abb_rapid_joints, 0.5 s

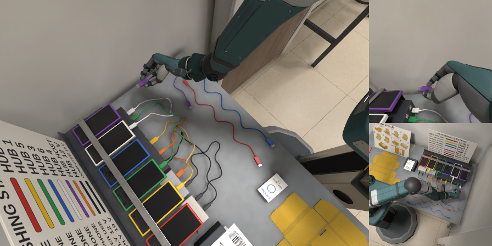R joints -34 62 99 -46 66, 598 413 180, 20 80 -56, 98 -22 3, 3, tips 15 35 123, 16 62 126, 6 45 62. Torso joints 815. Base. Camera 255 501 719, 27 -16 -95, -64 -77 -5
MoveAbsJ [-34.4,61.8,99.4,-45.6,66.3], vmax, fine, tool0;
g_MoveTo 3.4;
Set_thumb [15.5,35.0,123.4];
Set_index [15.7,61.5,125.5];
Set_middle [6.1,45.4,62.3];
Set_torso [814.5];
Set_base [0.0,0.0,0.0];

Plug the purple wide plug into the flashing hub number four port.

MoveAbsJ [-35.9,73.1,90.0,-46.2,65.0], vmax, fine, tool0;
g_MoveTo 0.0;
Set_thumb [15.8,41.8,121.3];
Set_index [16.0,54.1,123.3];
Set_middle [6.1,45.4,62.4];
